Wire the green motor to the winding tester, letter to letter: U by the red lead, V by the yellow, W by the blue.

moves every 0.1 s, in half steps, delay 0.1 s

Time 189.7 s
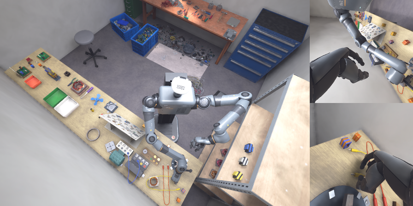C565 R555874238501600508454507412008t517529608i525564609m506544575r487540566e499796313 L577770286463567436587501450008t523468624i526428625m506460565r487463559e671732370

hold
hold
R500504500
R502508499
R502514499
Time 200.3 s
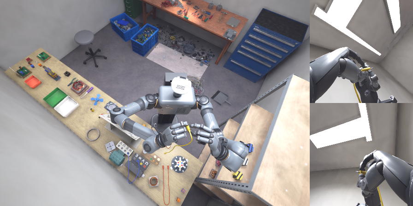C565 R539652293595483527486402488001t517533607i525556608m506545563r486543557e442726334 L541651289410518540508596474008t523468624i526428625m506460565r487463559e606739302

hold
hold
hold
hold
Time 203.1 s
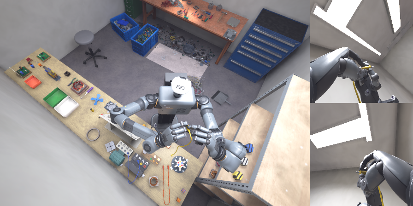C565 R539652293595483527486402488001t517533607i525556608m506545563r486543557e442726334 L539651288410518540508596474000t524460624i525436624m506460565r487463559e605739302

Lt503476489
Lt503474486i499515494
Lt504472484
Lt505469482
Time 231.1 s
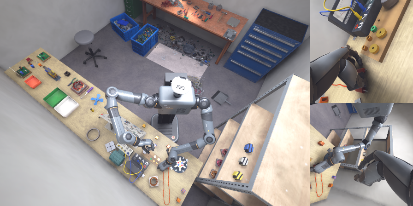C565 R497770282536567435588498547006t524532624i525568625m506540564r487538560e425733379 L526878258512597477587501549010t518472608i526436608m506456575r487459567e618795312

hold
Lt500496500i500503501
Lt500495500i500504501
hold
Li500505500
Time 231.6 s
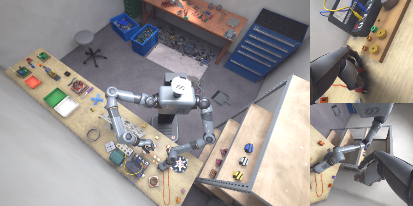C565 R497770282536567435588498547006t524532624i525568625m506540564r487538560e425733379 L526878258511597477587501549005t518469608i525439609m506456575r487459567e618795312

Li500505500
Lt500498500i500505500
Lt500501499i500500499
Lt500498498i500502498m500500499r500500499
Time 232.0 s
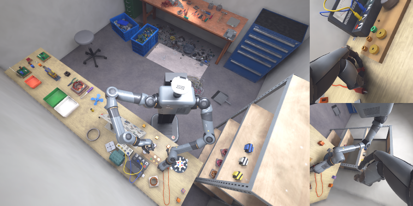C565 R497770282536567435588498547006t524532624i525568625m506540564r487538560e425733379 L526878258511597477587501548002t517468608i525442609m506456575r487459567e618795312

Lt501495497i500504497m500500497r500500497
L503502501
Lt501494498i500506498m500500497r500500497
Lm500500497r500500497
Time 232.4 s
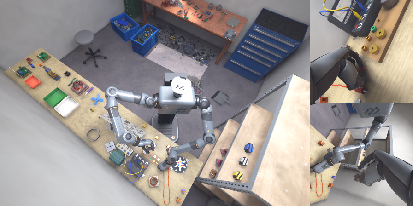C565 R497770282536567435588498547006t524532624i525568625m506540564r487538560e425733379 L526879258512597477587501549001t518467606i525443608m506456572r487459564e618795312

L502504499m500500497
L502504499m500500497r500500497
Lm500500497r500500497
Lm500500497
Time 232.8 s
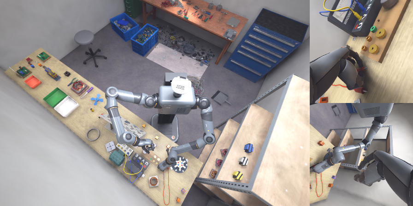C565 R497770282536567435588498547006t524532624i525568625m506540564r487538560e425733379 L526878258512597477587501549001t517467606i525443608m506456568r487459561e618795312

Lm500500497r500499497
L502502499
L502484499m500499497
L501462497i500506498r500499499
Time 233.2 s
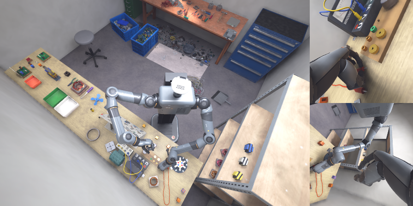C565 R497770282536567435588498547006t524532624i525568625m506540564r487538560e425733379 L526878258512597477587501549001t517466606i525443608m506456565r487458557e618794312

L499434494503500501500t501497499i500504498
L498412495504500505500t500498500i500503499
R500488504 L498398495509500509500m500501501r500500501e526432480
R501476506500498496500 L498390495514498516500m500501502e529424482
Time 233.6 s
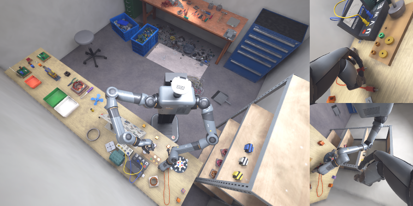C565 R497770282536567435588498547006t524532624i525568625m506540564r487538560e425733379 L526863257509597479587502549001t517467607i525443609m506455563r486458557e623783308

R501468508504498489500 L498390495515498519500t501497499i500504498
R500462511506496484500 L498388495513498520500i500503498r500500501
R500456511505494482500 L498392496513498520500m500500501
R500454511506494480500 L497392499512500521500
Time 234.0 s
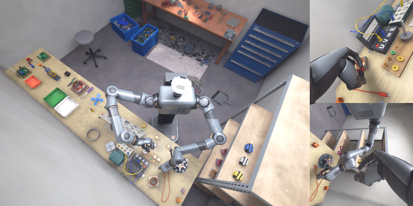C565 R497762284544565438586489549006t524532624i525568625m506540564r487538560e426732380 L525838256495599489586510550001t517467607i525443609m506456565r487458558e630769307

R498450510507496477500 L497388499510500522500m500500501e526438504
R498448510506494480500 L498390501510498522500e528440509
R500446509506494480500 L498390501509498525500
R500448509508494479500 L498392501507500525500r500500501
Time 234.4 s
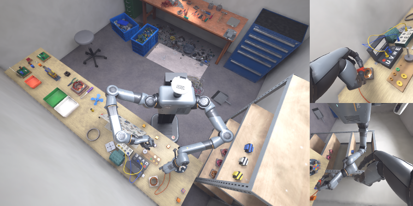C565 R497750286556560443581473552006t524532624i525568625m506540564r487538560e426732381 L524814257478598496583521552001t517467607i525443609m506456566r487458558e637757309

R500446509508494479500 L498390501506500524500
R501446506507492482500 L498392501504500524500
R499442507509492481500 L499392503502502525500e520470515
R501442506509492481500 L498394505502502525500e517474514
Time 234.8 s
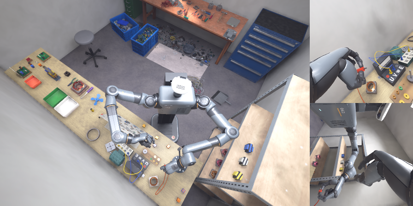C565 R497738288568554450573458554006t524532624i525568625m506540564r487538560e425733379 L523790257460592500578534553001t517467607i525443609m506456566r487458559e642750312

R500442504509492481500 L498394505503502527500e517480514
R500440504509492481500 L500392504501502528500
R500438504511492480500 L500392504499502527500
R500436504512492482500 L498394505497504528500
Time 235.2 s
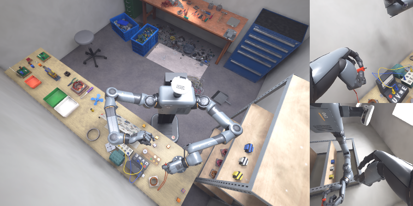C565 R497724290578547458563444554006t524532624i525568625m506540564r487538560e425733375 L522765258442582501570549552001t517467607i525443609m506456566r487458559e645747315

R502436504510492483500 L500394504498504529500
R501436502510492483500 L501394506498506529500e503502503
R501436502512492484500 L500394511496506530500
R503438503512492484500 L498394516496506530500
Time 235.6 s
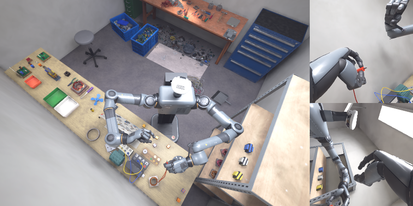C565 R498710291586539467551432553006t524532624i525568625m506540564r487538560e425734370 L522741260426567502560564548001t517467607i525443609m506456566r487458559e646747316

R503436503511492486500 L498396521496508530500
R503436503511490486500e504496470 L498398525494508531500t500498499
R504436500513490485500e505494472 L497398528492510532500t500497499
R507436501514492487500 L497400532492510532500t500496499i500504498r500500499
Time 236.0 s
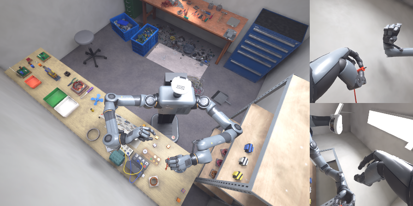C565 R498696291592533477540422549006t524532624i525568625m506540564r487538560e426734363 L521718265413549504546578542001t518467607i525443609m506456566r487458559e644751314

R509436500515492489500 L497402537492512532500i500505498m500500499r500500498
R509438500515492489500 L496404541492512532500t501495498i500505497m500499498
R512438501517492490500e505498482 L497404543492514532500t501494498i500506497e467518480
R513436501517492490500e511492471 L497404547491516533500i500506496e457518478
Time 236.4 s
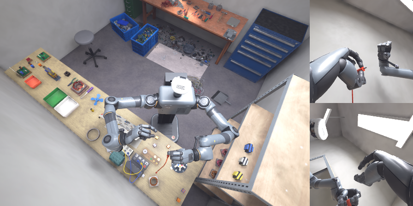C565 R500681292595527487530414541006t524532624i525568625m506540564r487538560e427733356 L520695273404527510529590533001t517467607i525444609m506455565r487458557e638754310

R516438502518492492500 L498408549491516533500t501493498i500507496m500500499r500499499e448524473
R521440502519494494500 L499406547491516533500
R523442503519494494500 L500406544491516533500
R523444503522494495500 L500408544491518533500
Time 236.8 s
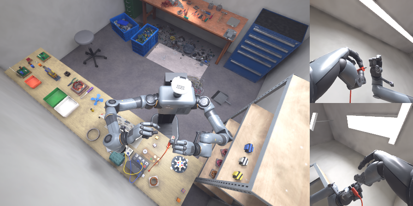C565 R505668292597523496523407530006t524532624i525568625m506540564r487538560e431731349 L520673284402504521510597524001t518466607i525444609m506455564r486457557e624759304

R523454503521496497500 L497418538491518528500
R522462505517498499500 L499428533492516526500
R518474505513500499500 L501446526495510518500
R514482502508500499500 L500462520496506511500e466488498
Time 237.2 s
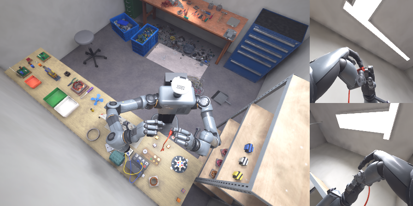C565 R509658293597522503521404517006t524532624i525568625m506540564r487538560e433728346 L520656292407487533493598517001t517466607i525444609m506455564r486457556e606760300

R510490502504500500500 L503478512498504505500e487492499
Le496498500
hold
hold
